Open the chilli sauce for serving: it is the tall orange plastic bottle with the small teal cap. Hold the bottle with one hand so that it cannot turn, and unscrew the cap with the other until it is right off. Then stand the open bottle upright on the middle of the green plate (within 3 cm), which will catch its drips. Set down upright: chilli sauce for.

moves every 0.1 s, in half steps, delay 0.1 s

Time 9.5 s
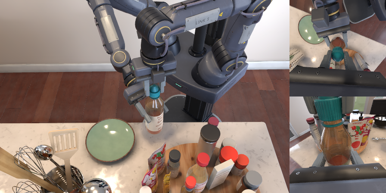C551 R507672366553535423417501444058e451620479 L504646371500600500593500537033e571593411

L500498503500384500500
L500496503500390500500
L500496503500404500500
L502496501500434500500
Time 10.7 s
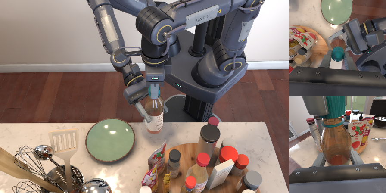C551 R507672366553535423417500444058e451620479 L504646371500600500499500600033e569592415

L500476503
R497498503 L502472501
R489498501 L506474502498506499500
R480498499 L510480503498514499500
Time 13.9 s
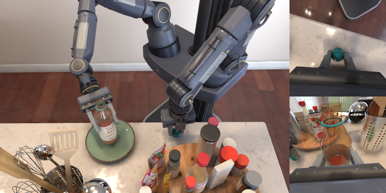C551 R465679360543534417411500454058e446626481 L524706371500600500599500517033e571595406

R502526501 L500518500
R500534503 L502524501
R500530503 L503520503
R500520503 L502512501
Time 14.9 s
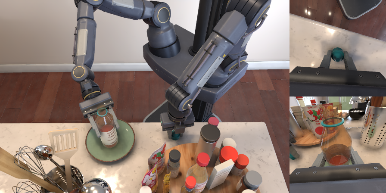C551 R465686360543534417411500454058e443631479 L524711371500600500599500517033e568596403

hold
hold
hold
R500498503
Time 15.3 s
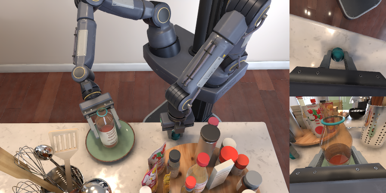C551 R465687360543534417411501454078e443632479 L524711371501600500599499516033e568596403

hold
L502502501
hold
hold
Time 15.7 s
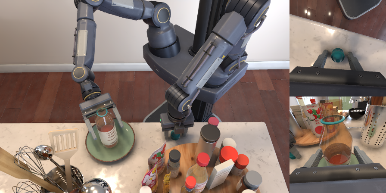C551 R465687360543534417411501454088e442632479 L524712371501600500599499516056e568597403

R500498503
R497496510 L500490503
R491492521 L500478503
R482484542 L502458501
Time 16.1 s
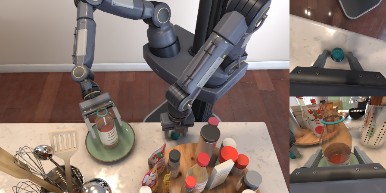C551 R465687361543534417411501454088e442632480 L524710371500600500599500516056e568596404

R473480558 L502440501
R465474575 L502424501
R459472583e502464568 L500416503
R463474578 L500422503
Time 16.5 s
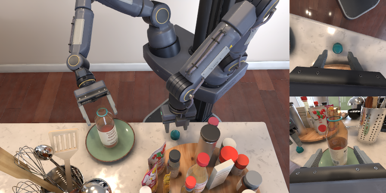C551 R458682374543534416411500454088e441627490 L524698371500600500599500516056e575594408

R466478568 L502430501
R478484546 L502452501
R487490528 L502470501
R496494515 L502486501
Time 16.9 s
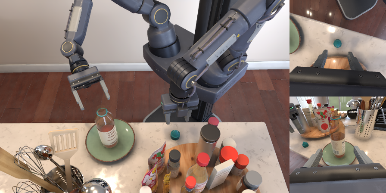C551 R452678386543534417411500454088e442621502 L524685371500600500599500516056e581592411

hold
R502498501
hold
hold
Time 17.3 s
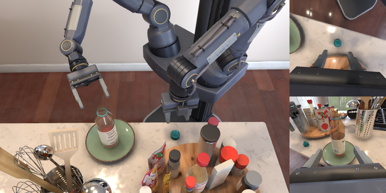C551 R452678387543534417411501454088e443621503 L524684371500600500599500516056e582592412

hold
hold
hold
hold
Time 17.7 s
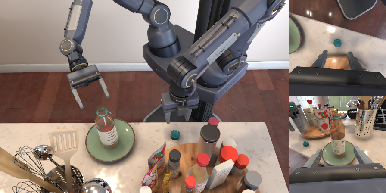C551 R452678387543534417411501454088e442621503 L524684371500600500599500516056e582592412

hold
hold
hold
hold
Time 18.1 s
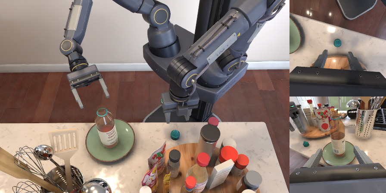C551 R452678387543534417411501454088e442621503 L524684371501600500599500516056e582592412

done
